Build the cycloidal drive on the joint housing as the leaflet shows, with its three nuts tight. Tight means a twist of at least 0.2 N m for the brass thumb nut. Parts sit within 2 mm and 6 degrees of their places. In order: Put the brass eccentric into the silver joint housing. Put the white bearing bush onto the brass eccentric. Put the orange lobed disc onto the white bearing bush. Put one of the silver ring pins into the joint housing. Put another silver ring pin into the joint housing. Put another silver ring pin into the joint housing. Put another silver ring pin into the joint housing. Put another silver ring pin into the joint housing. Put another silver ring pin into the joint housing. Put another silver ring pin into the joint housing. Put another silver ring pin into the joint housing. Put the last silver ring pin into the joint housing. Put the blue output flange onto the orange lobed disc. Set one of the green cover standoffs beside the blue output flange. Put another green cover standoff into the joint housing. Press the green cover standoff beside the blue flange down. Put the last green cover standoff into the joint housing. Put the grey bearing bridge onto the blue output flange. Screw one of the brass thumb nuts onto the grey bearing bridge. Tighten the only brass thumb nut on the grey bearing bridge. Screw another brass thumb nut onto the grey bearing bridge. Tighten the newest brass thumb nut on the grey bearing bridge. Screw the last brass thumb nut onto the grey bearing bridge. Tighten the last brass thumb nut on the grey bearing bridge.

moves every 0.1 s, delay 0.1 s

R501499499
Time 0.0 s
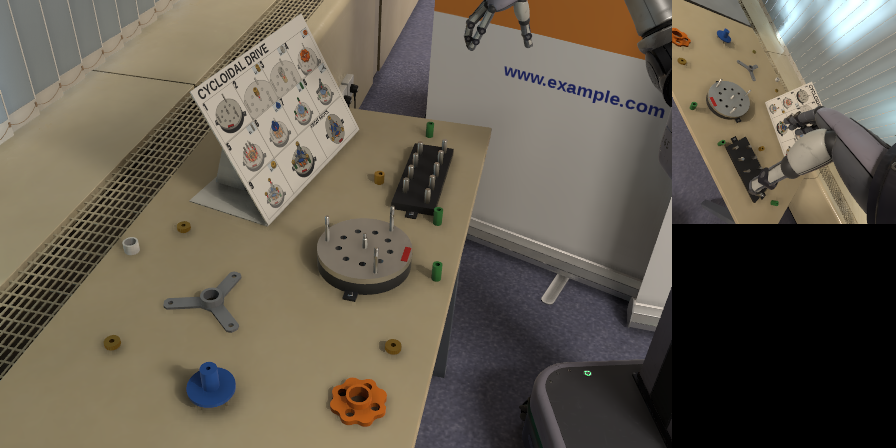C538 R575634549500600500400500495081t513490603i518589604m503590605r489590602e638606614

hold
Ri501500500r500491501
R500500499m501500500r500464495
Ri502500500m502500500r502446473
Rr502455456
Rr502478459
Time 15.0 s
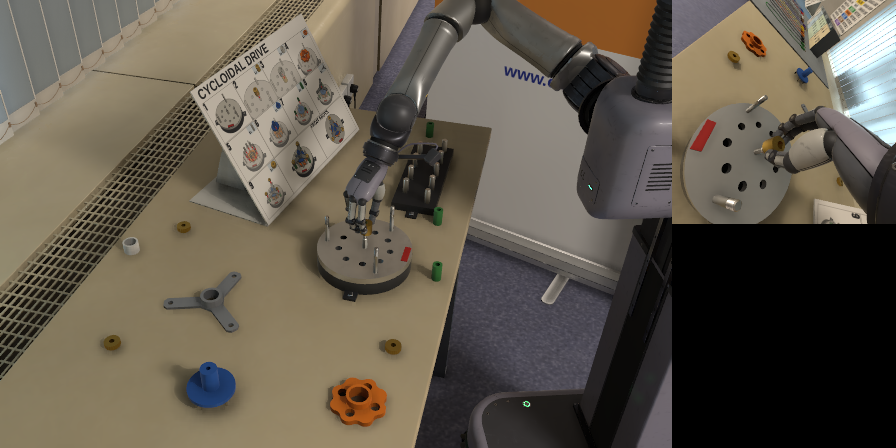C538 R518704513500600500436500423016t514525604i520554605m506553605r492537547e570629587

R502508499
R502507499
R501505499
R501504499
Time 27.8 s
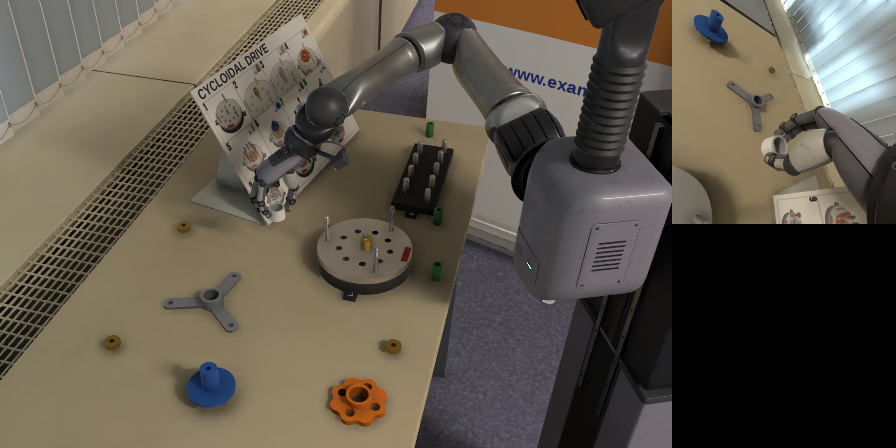C538 R484693512500600500403500474023t512522604i520557605m505557605r492536547e570639560

B489557425
B490554428
B491550433
B491545440
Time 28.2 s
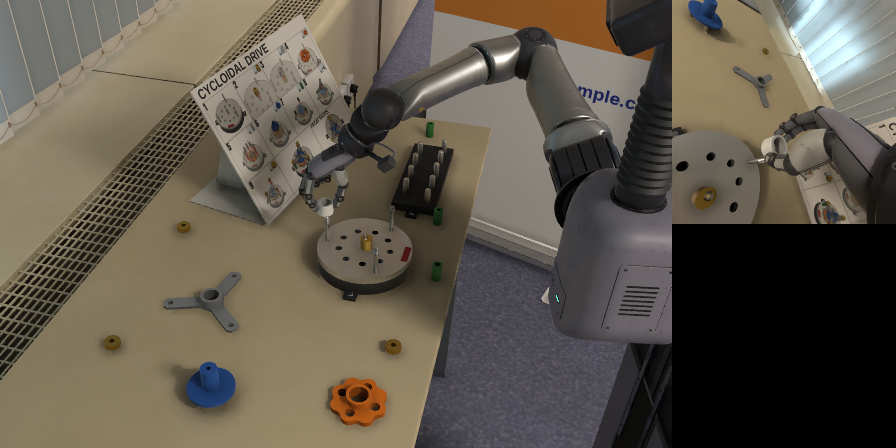C538 R505693514500600500400500496023t512522604i520557605m505557605r492536547e599639543

B492538449
B493530460
B495522471
B497512483
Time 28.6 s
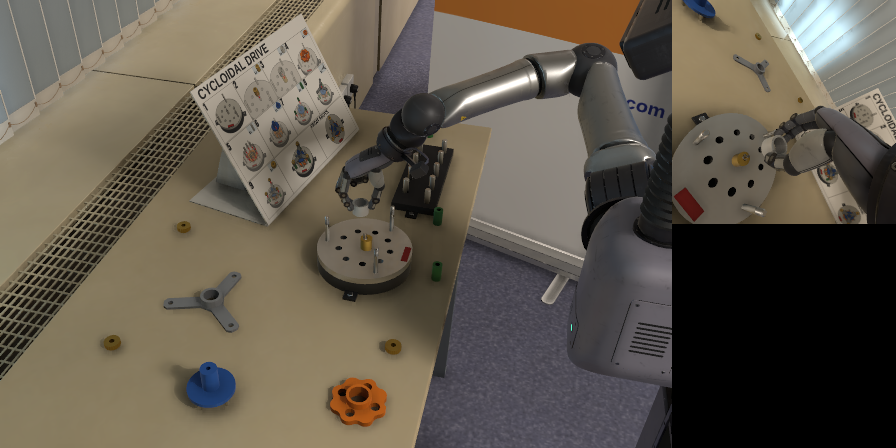C538 R518693513500600500401500511023t512522604i520557605m505557605r492536547e613639530

hold
hold
hold
hold
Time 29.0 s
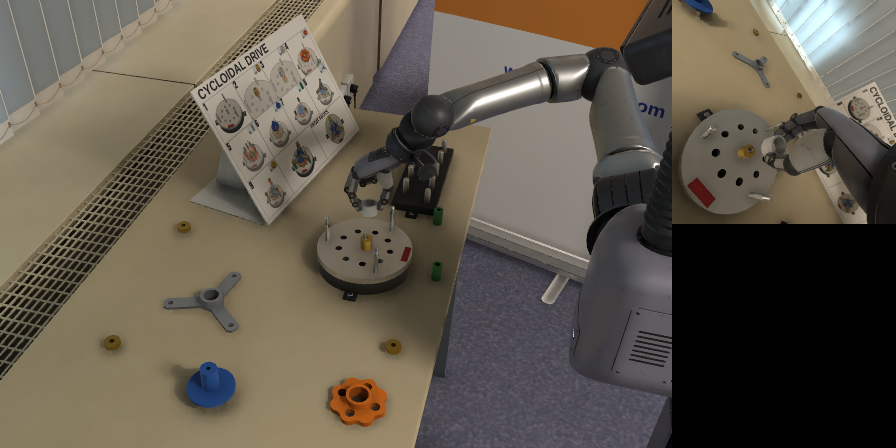C538 R519694514500600500401500513023t512522604i520557605m505557605r492536547e615639529

hold
R499508497
R498518496
R498523495500499500500
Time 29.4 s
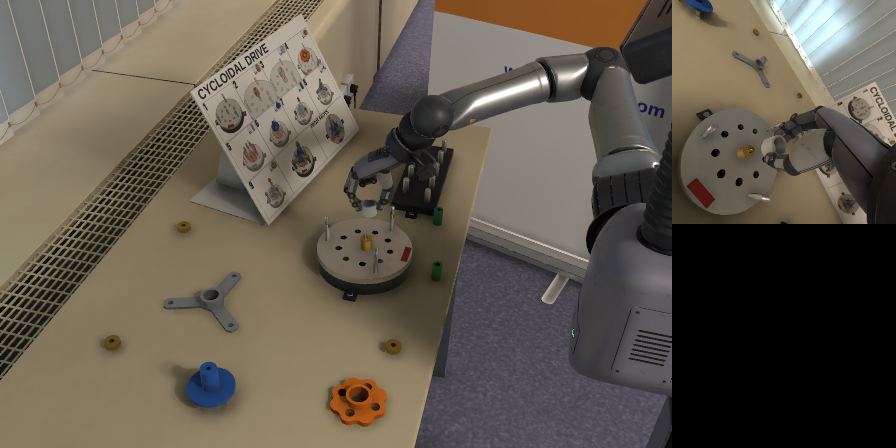C538 R519695513500600500401500513023t512522604i520557605m505557605r492536547e614639529

R498521495
R499514496
hold
hold
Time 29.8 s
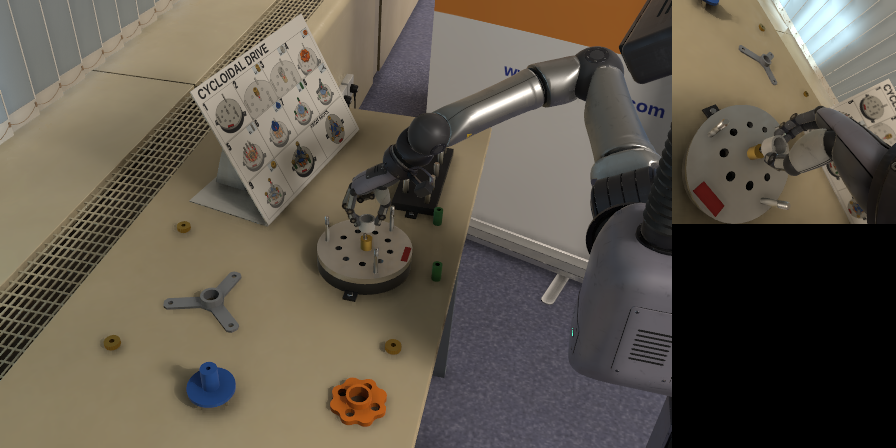C538 R518702512500600500401500512023t512522604i520557605m505557605r492536547e612639529

hold
R503507500503500507500
R505513499505500513500
R505514498504500513500
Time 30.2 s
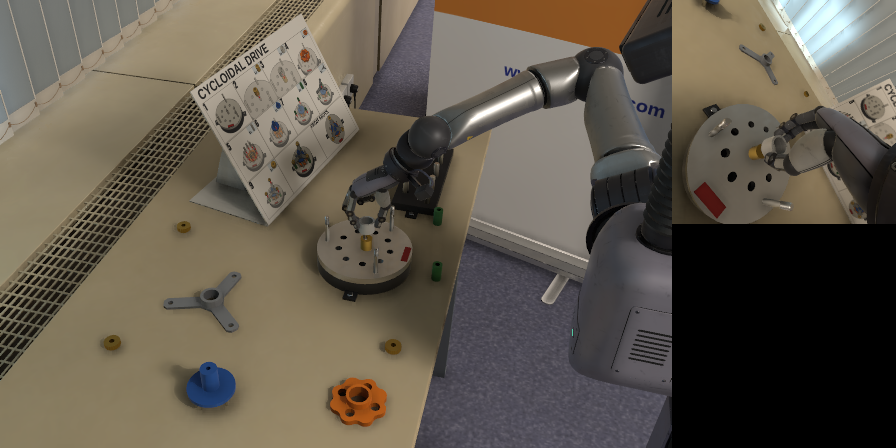C538 R519704512496600502401495512023t512522604i520557605m505557605r492536547e615643530

R503510498m500494497
R500506498
R497503499
R497501499
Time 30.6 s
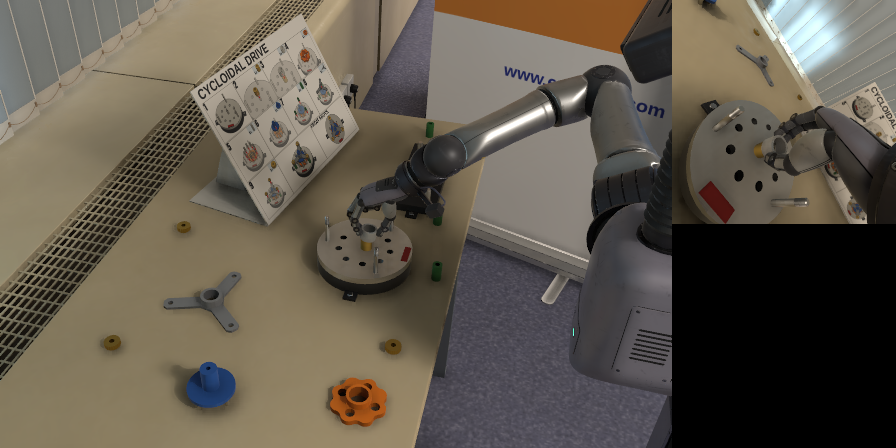C538 R519707512487599505402486512023t512522605i520556605m505557605r492536547e617647531

R497501500500500499500
R497500500499500493500
R496500500499500488500
R496501499499500489500
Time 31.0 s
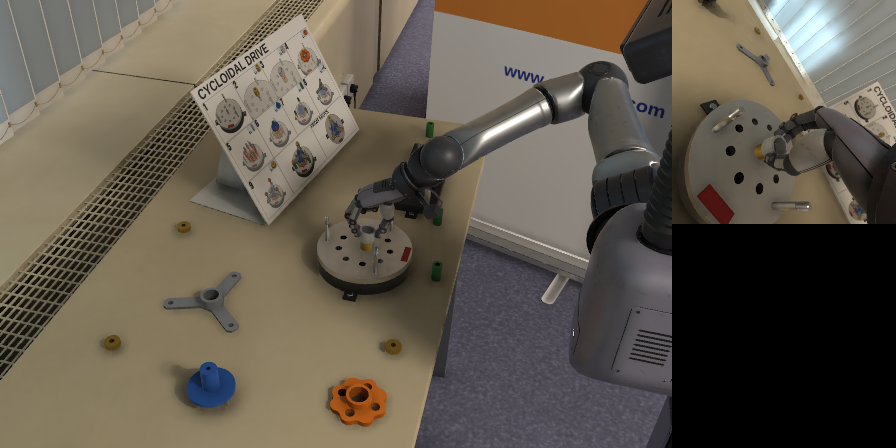C538 R519708512491600504401491512023t512522605i520556605m505557605r492536547e612642530

hold
R500500499
hold
hold
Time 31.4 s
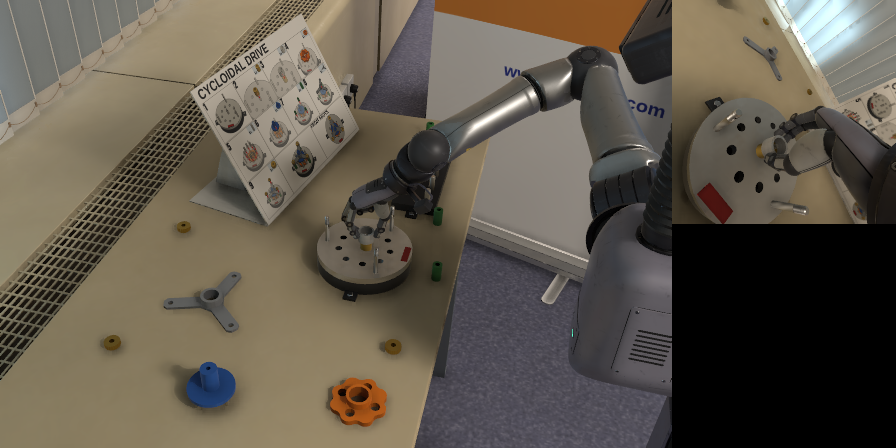C538 R518708512499600503401498512023t512521605i520556605m505557605r492536547e610639529

hold
R500504499
R500508499
R500512499
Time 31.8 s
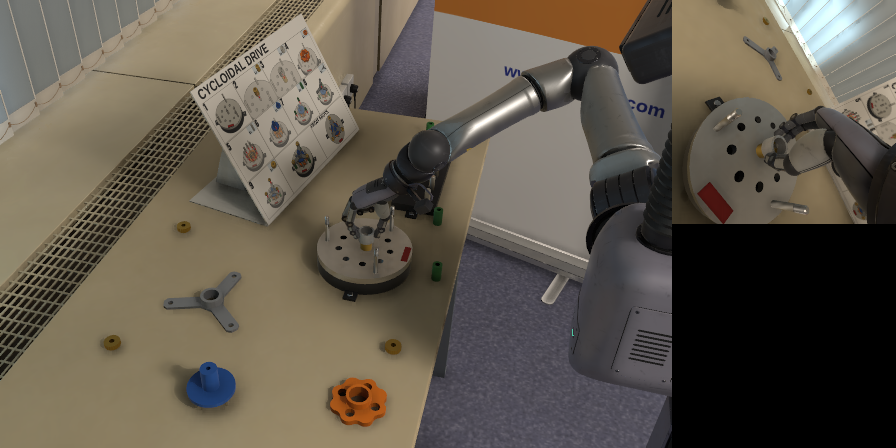C538 R518709512499600503401498512023t512521605i520556605m505557605r492536547e609639529

R500511499
R500507499
R500503499
hold
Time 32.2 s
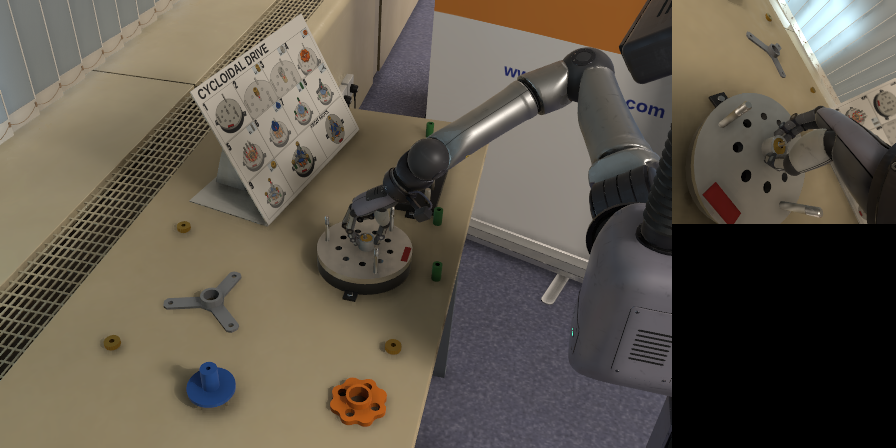C538 R518713512499600503401498512023t512522605i520556605m505557605r492536547e608639529

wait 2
R500500499
hold
R499500499
hold
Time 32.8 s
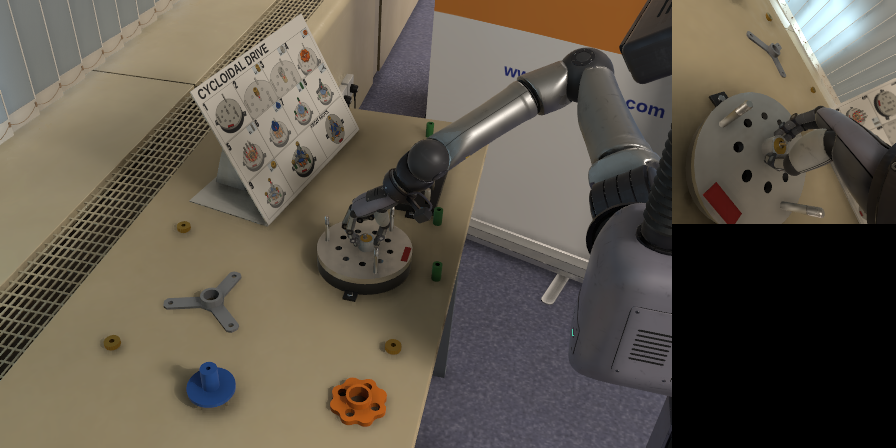C538 R518713512499600503401498512023t512522605i520556605m505557605r492536547e608639529

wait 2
Rt501505499i500498500m500497500
R500497500t501500500i500500501m500499500
R500488499t500498500i500502500m500501500
R500478498t500497500i500503500m500503500
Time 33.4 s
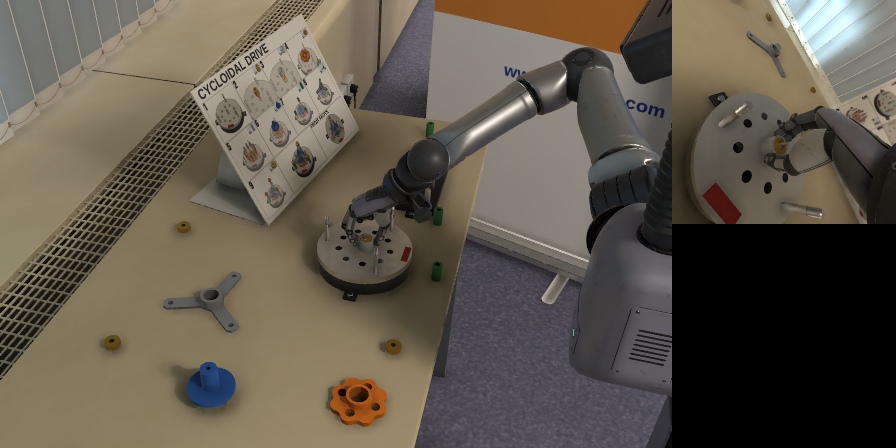C538 R518712512499600503401498512024t513520605i520557606m505557605r492536547e608639529

R499468492500502500500t499497500i500504500m500504500
R499464484500504500500t500501500i500500499m500500499
R498467470500507500500t500493500i500507500m500507500r500499503e493482494
R497475457499510500500t500488500i500512500m500512500r500498505e481476490
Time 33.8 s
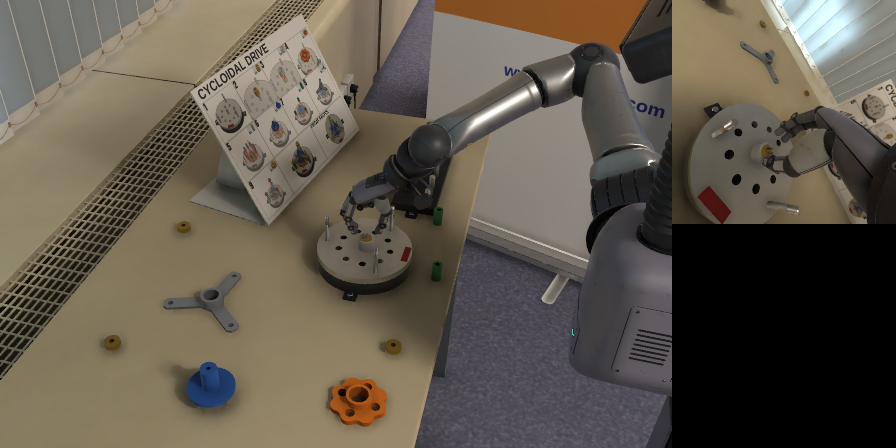C538 R518701509499600503401498515029t512518605i520559605m505560605r492536547e609634528

R496486445499513499500r500498507e467470485
R496495437498515499500i500508500
R495503434498516500500r500500504
R495509433498516500500
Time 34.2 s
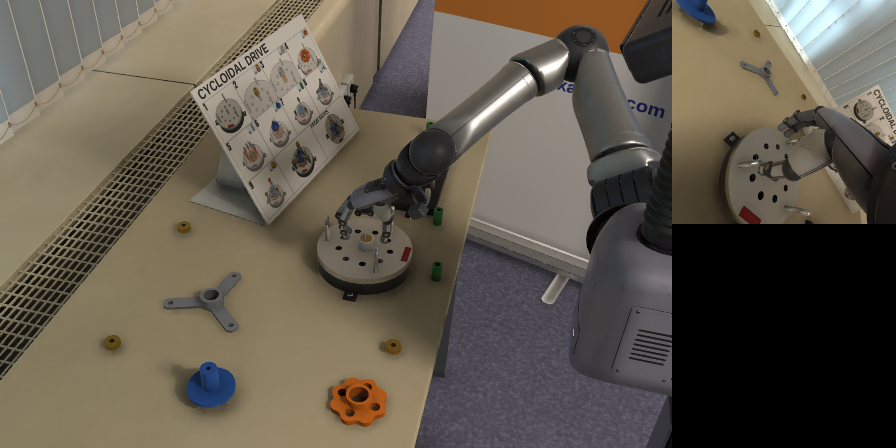C538 R517697490500600502405499531053t512507605i520572605m505572605r492534553e594623520

R496513434498516500500
R496515434499516500500r500500501
R496517434499516500500
R495517434499516500500e441503444
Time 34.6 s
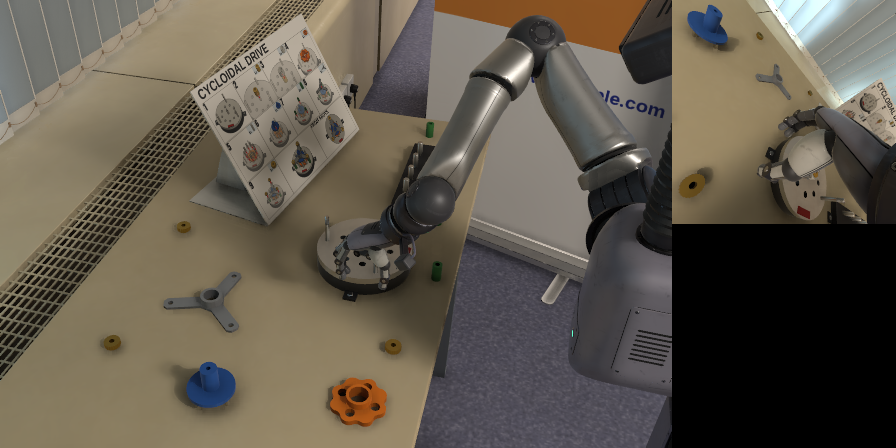C538 R515701466500600501413500549054t512506605i520572605m505572605r492534555e571617503

R496517434499516500500e447510442
R497517436500516500500
R498517442500514501500
R498517450500512501500
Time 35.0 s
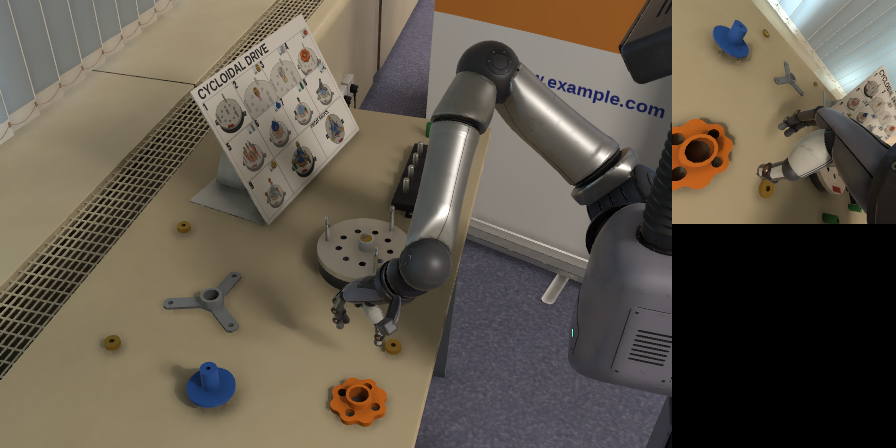C538 R513708441501600501426500567054t512506605i520572605m505572605r492534555e554621482

R499517464499508500500
R499517476499505500500
R499511488
hold
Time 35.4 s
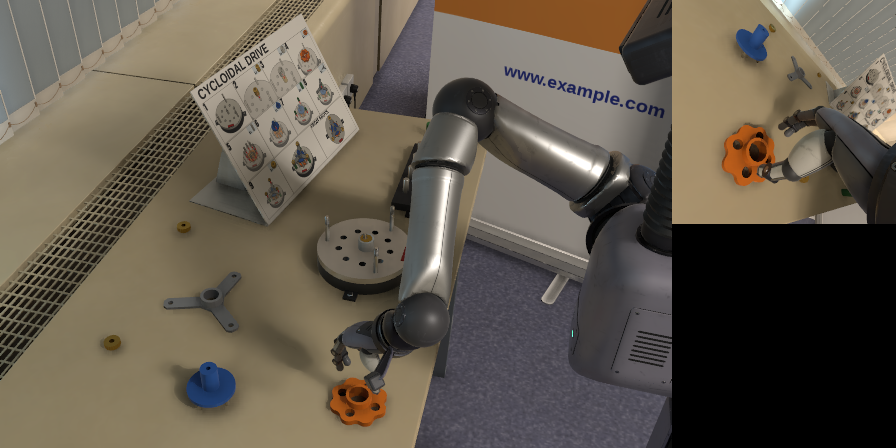C538 R513714431501600500431500573054t512506605i520572605m505572605r492534555e548626471

R500501499
R501500500
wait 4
R500499501
hold
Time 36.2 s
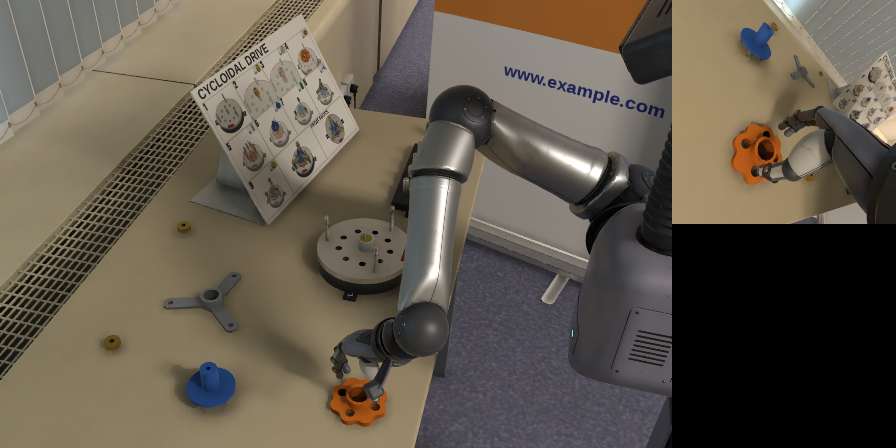C538 R513715430500600500431500573054t512506605i520572605m505572605r492534555e548627471

hold
hold
R502506499
R502513499t500503500i500496500m500496500
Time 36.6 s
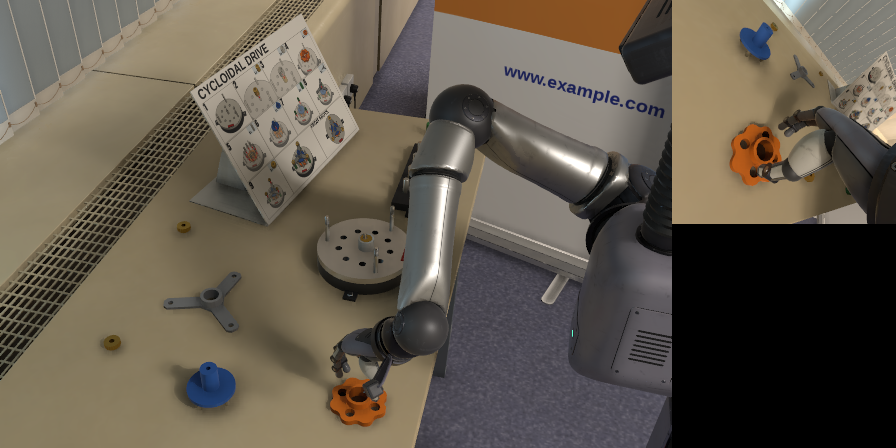C538 R513715431500600500431500573054t512506605i520572605m505572605r492534555e548627471

R502517499t500504500
R501516499t500504500
R500511499
R501506500t501508500i500496500m500496500r500500498
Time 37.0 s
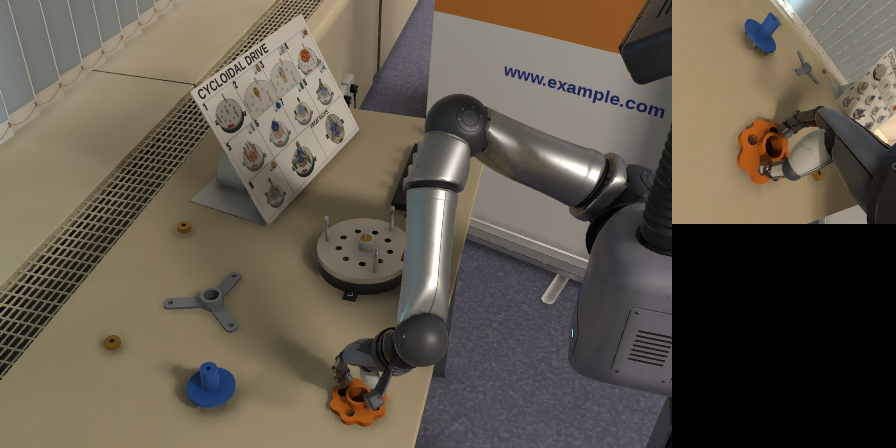C538 R513721430500600500431500573047t512509605i520569605m505568605r492534555e546630470

R501502500t500502500i500499500m500499500r499500500
Rt500507499i500496500m500496500r500500499
Rt500497500i500501500m500502500r500500501
Rt500503500i500496500m500496500
Rt500504500i500495500m500495500
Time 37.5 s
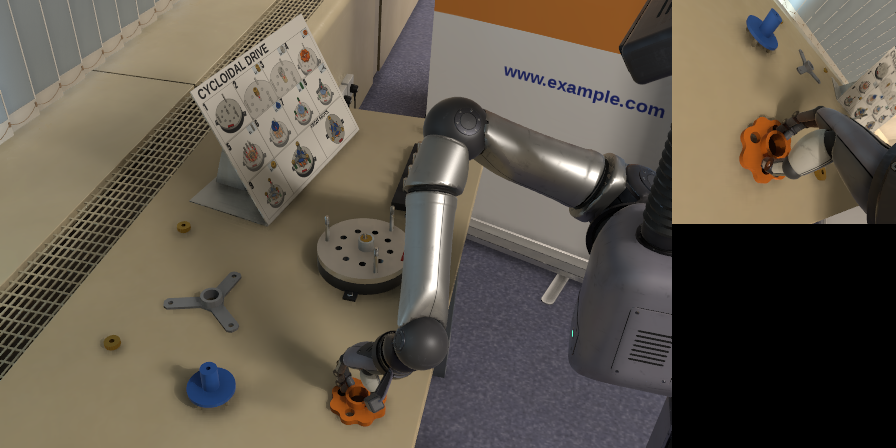C538 R513721431500600500431500573040t513513605i520566605m505566605r492534555e546630470

Rt500505500m500495500
Rt500501500i500495500m500495500
Rt500503500i500498500m500499500
Rt500510498i499496499m500497499r500500498
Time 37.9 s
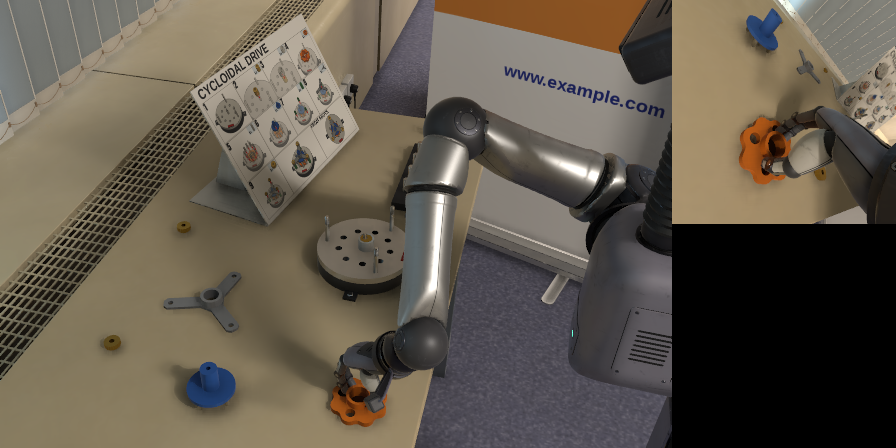C538 R513721431500600500431500573035t513514605i520562606m505562605r492534555e546630470

Rt501516497i499495499m500496499
Ri499494498m500495498r500500497
Rt501515497i499492499m500493498
Rt501512497r500500498
R500498500t501510498i500494499m500494499r500500498
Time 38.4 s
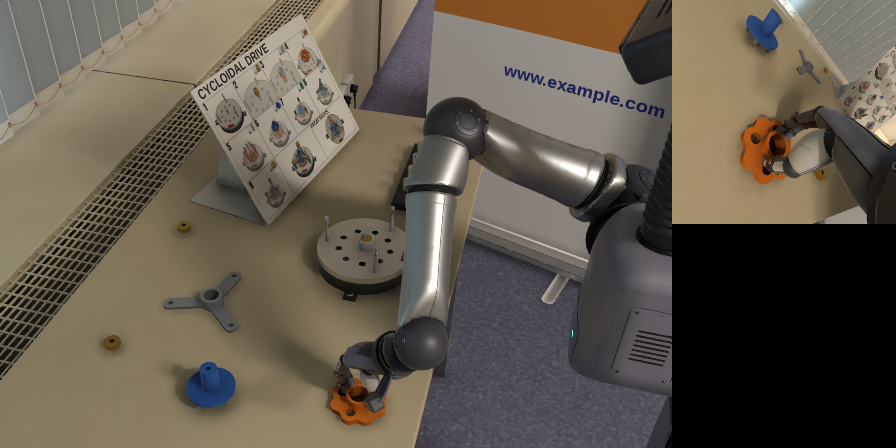C538 R513721431500600500431500573032t513517604i520562605m505562605r492534552e546630470

R500489501501501500500r500500498
R500478503501502500500t501511498m500495499r500500498
R502468513500505500500i499495499r500500498
R503463526500509500500
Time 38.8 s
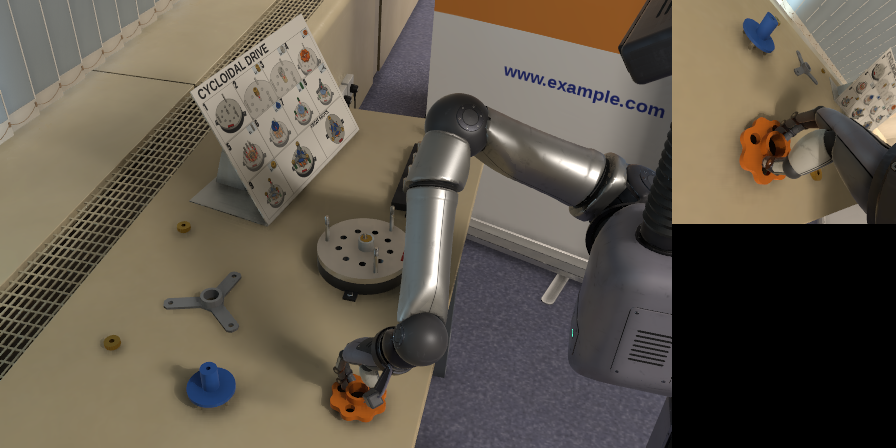C538 R513717431500600500433500574033t513516604i520562605m505562605r492534550e548627472

R504463541500513500500r500501498
R504466551500517500500
R504471558500520500500
R504476561500521500500t501513498i499493499m500494498r500501499
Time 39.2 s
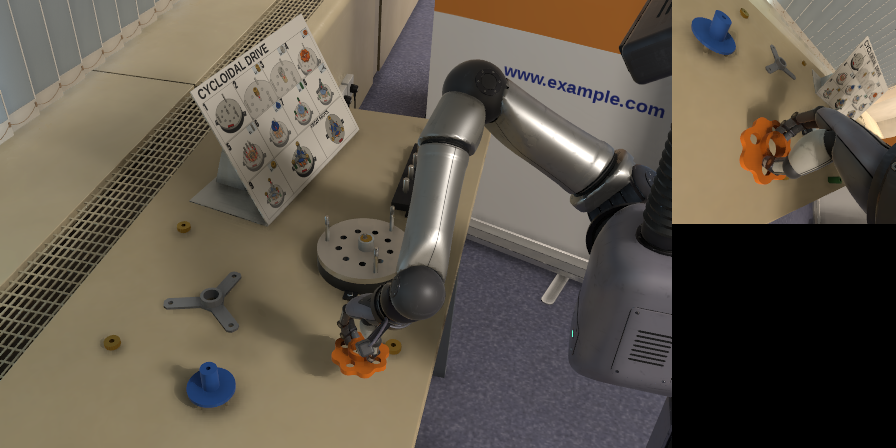C538 R514703449500600500449500586033t513516604i520562605m505562605r492535548e557619485

R504479562501521500500t501515497m500493498
R505481563501521500500r500501499
R505483563501522499500
R505484564500522500500t501514497
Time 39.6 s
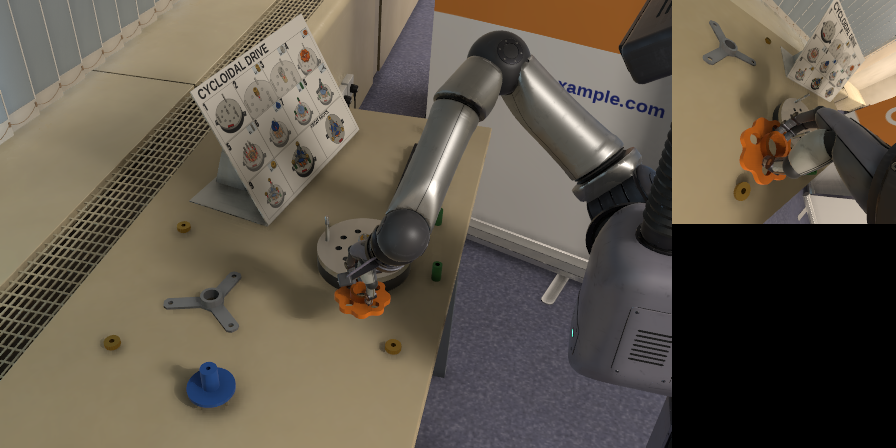C538 R516697469500600500470500595032t513517604i520562605m505562605r491536547e567616498

R504486564500522500500t502515497
R504489564501522500500e524507528
R504495563501521500500t501514497
R504501560501520500500t501515497
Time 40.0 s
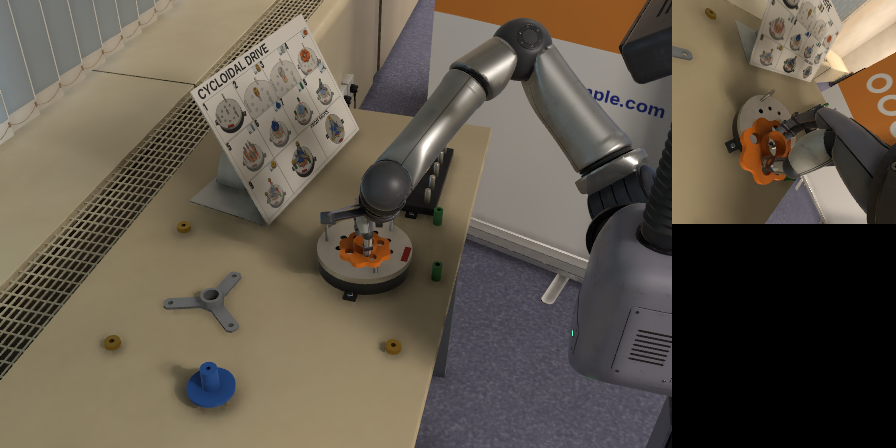C538 R517692495500600500500500600032t513517604i520562605m505562605r492536547e576618509

R504510550501517500500t501514497
R504517539501514500500t501515497
R502522524501509500500
R501522513500505500500t500511498i499494499m500495498
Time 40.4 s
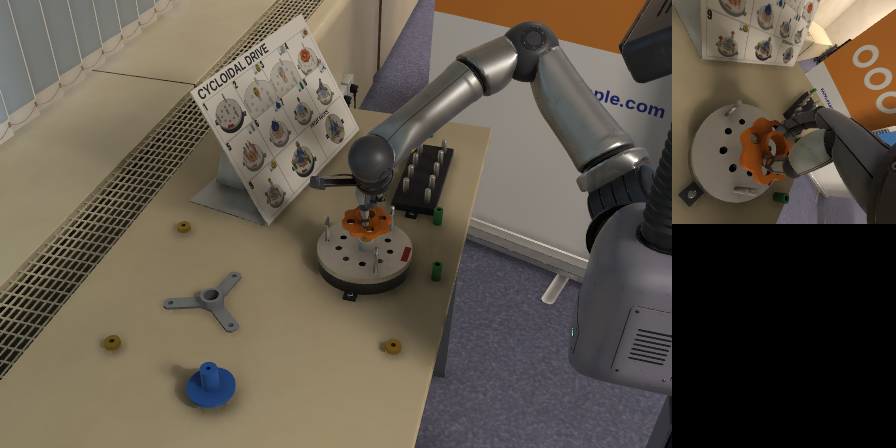C538 R518696510500600500517500598032t513517604i520562605m505562605r492536547e578623513

R500515504500502500500
hold
Rm500495499
R501499499
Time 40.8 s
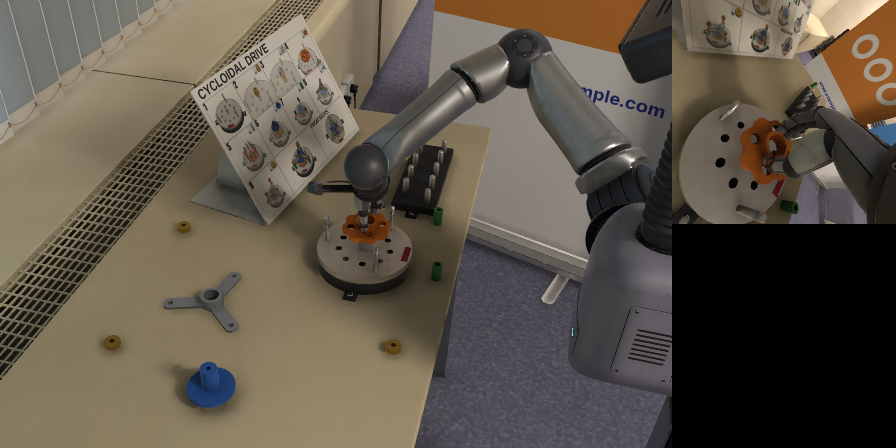C538 R518702513500600500520500598033t513517604i520562605m505562605r492536547e577624514

hold
R500500498502500500500
R500506495507500500500
R500513492513500500500
